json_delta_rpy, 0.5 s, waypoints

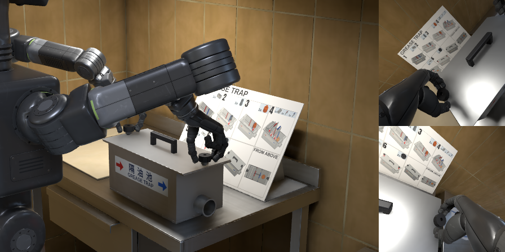R 450 -196 176, -1 -1 -100, 95 -32 -1, 36, tips 15 21 124, 24 72 125, 6 72 125, -10 41 62, -21 40 56. L 454 140 176, -1 0 -100, -95 33 0, 36, tips 15 -21 125, 23 -72 125, 6 -72 125, -10 -39 63, -22 -40 58. Base. Camera -600 -1310 723, 64 71 -29, 75 -66 1

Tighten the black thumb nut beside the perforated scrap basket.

{"right": {"position": {"x": -1.3, "y": -1.9, "z": -0.1}, "rotation": {"roll": 0.3, "pitch": 0.0, "yaw": 49.5}, "thumb": {"thumb_x": -0.4, "thumb_y": 0.0, "thumb_z": -0.2}, "index": {"index_x": -0.1, "index_y": 0.3, "index_z": 0.0}, "middle": {"middle_x": 0.0, "middle_y": 0.2, "middle_z": 0.0}, "ring": {"ring_x": 0.0, "ring_y": 0.0, "ring_z": 2.0}, "little": {"little_x": -0.3, "little_y": 0.0, "little_z": 2.7}}, "left": {"position": {"x": 0.8, "y": -1.7, "z": 1.2}, "rotation": {"roll": 0.2, "pitch": -0.2, "yaw": 50.1}, "thumb": {"thumb_x": 0.1, "thumb_y": 0.1, "thumb_z": 0.0}, "index": {"index_x": -0.1, "index_y": 0.1, "index_z": 0.0}, "middle": {"middle_x": 0.0, "middle_y": -0.3, "middle_z": 0.0}, "ring": {"ring_x": 0.0, "ring_y": 0.0, "ring_z": 2.0}, "little": {"little_x": -0.1, "little_y": -0.1, "little_z": 1.4}}, "base": {"forward": 0.0, "left": 0.2, "turn_left": 0.0}}
